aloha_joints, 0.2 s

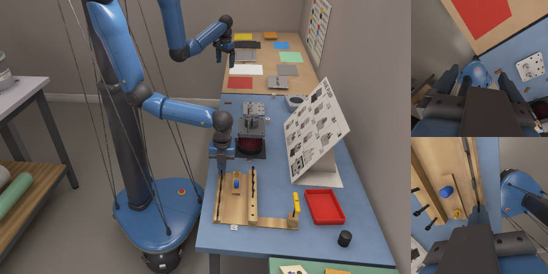R joints -3 6 81 0 -87 77, 467 -200 874, 0 -1 -100, -97 -26 0, 4. L joints 62 -1 112 0 -111 0, 239 516 1002, 0 0 -100, 88 -47 0, 94. Torso joints 845. Base. Camera 742 -1010 1650, -31 75 -59, 93 37 -3
[1.084, -0.018, 1.957, 0.000, -1.940, -0.002, 1.00, -0.044, 0.099, 1.416, -0.005, -1.515, 1.352, 0.05, 0.845, 0.000, 0.000, 0.000]

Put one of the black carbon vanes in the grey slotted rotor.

[1.084, -0.018, 1.958, 0.000, -1.940, -0.002, 1.00, -0.044, 0.097, 1.431, -0.005, -1.530, 1.352, 0.06, 0.845, 0.000, 0.000, 0.000]
